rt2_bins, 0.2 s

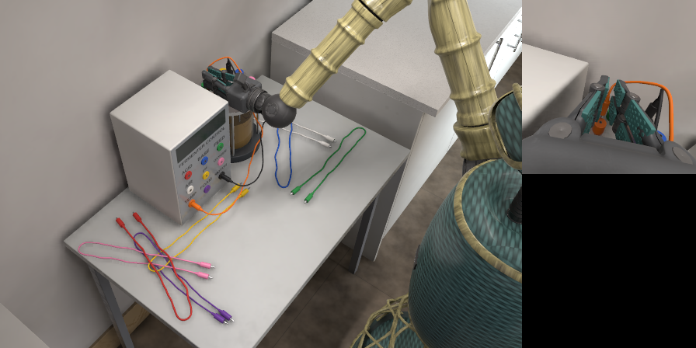R 833 -268 301, 94 -34 -7, -34 -94 0, 12. Base. Camera 357 805 1283, 19 -62 -76, -95 -31 2

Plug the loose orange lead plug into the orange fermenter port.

0 127 126 126 128 128 128 255 128 128 128
